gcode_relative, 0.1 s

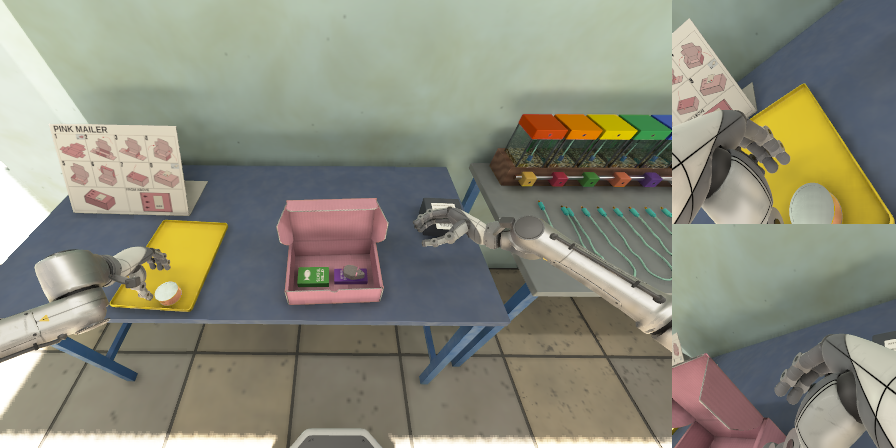R 609 -228 167, -10 90 -42, 100 9 -4, 48, tips 13 19 134, 25 83 135, 7 83 135, -11 84 131. L 511 463 90, 0 0 -100, -100 -4 0, 70, tips 12 -8 134, 25 -94 136, 6 -94 135, -11 -95 131. Base. Head 0 48. Camera 133 1 729, 67 0 -74, 0 -100 0

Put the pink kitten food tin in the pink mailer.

T1 G91 G1 X0.0 Y0.0 Z0.0 A0.0 B0.0 C0.0 S47.9
T2 G91 G1 X0.0 Y0.3 Z-7.0 A0.0 B0.0 C0.0 S70.4
